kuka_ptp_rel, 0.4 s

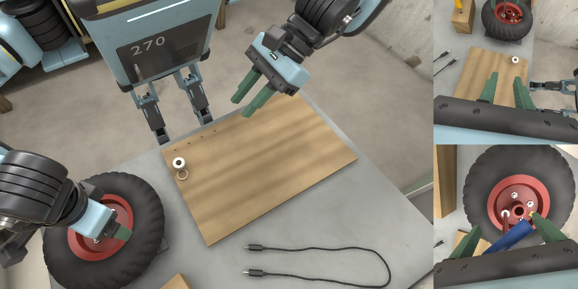R joints 114 59 -81 110 92 -97 104, 473 -303 138, 0 1 -100, -80 -60 0, 96. L joints 114 43 -73 118 108 -63 -16, 426 38 234, 0 -67 -74, -100 0 0, 30. Torso joints 421. Base. Camera 675 -144 620, -44 21 -87, 48 87 -3

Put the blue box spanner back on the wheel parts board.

R: PTP_REL {A1 -0.58, A2 0.06, A3 0.69, A4 0.34, A5 -0.53, A6 -0.19, A7 -49.88}
